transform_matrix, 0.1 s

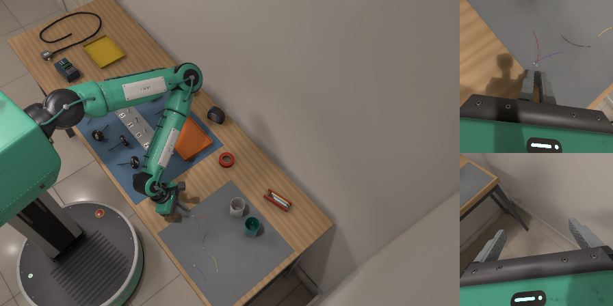R 527 -314 206, 60 53 -60, 63 -78 -5, 110. L 412 360 40, 46 27 -85, 53 -85 2, 10. Camera 840 29 1389, -30 40 -87, 76 65 4
right matrix: 0.489 0.629 0.604 0.527 0.346 -0.776 0.528 -0.314 0.801 -0.049 -0.597 0.206; gripper: 0.110
left matrix: 0.714 0.527 0.460 0.412 0.454 -0.850 0.270 0.360 0.533 0.016 -0.846 0.040; gripper: 0.010

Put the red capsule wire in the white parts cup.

right matrix: 0.489 0.629 0.604 0.528 0.346 -0.776 0.528 -0.314 0.801 -0.050 -0.597 0.206
left matrix: 0.722 0.510 0.467 0.411 0.441 -0.860 0.257 0.359 0.533 0.021 -0.846 0.039
